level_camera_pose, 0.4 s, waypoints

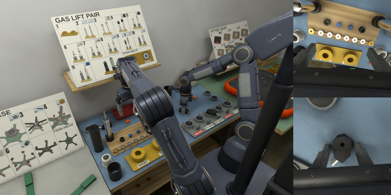R 200 733 922, 0 100 0, 27 0 96, 52. L -96 544 711, 0 100 0, 77 0 64, 110. Base. Camera 1507, -2 56 83, 100 4 0
R550683480500600500527500596052 L476636428500600500577500564110 B500500500

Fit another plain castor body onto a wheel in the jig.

R550683481500600500527500596029
